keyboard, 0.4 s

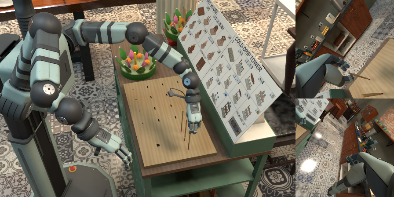R -116 776 588, 0 100 0, 97 0 -24, 81, tips 13 -10 103, 18 89 104, 3 90 105, -11 90 102. L 160 1045 931, 0 100 0, -16 0 99, 22, tips 12 -22 105, 20 -57 106, 5 -57 105, -8 -34 55. Base. Camera 1214, -1 68 73, 100 2 0

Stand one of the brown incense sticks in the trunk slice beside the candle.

L> f10 x3 middle 0 1 0
